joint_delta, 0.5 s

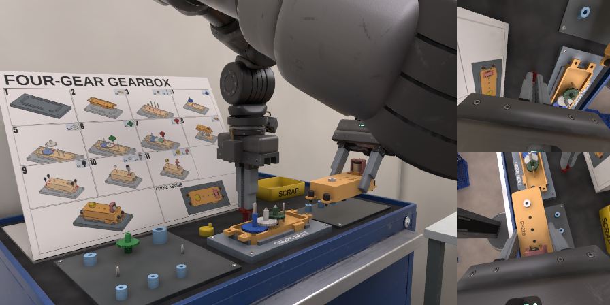R joints 97 16 -89 92 -62 26 63, 496 32 69, -22 53 -82, 92 39 0, 53. L joints 119 25 -123 102 -65 22 97, 536 217 38, 0 0 -100, -92 -39 0, 7. Torso joints 716. Camera -103 466 229, 94 -32 -15, -32 -95 0

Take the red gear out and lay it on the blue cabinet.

R500500500500500500500491 L496501500501501496500511
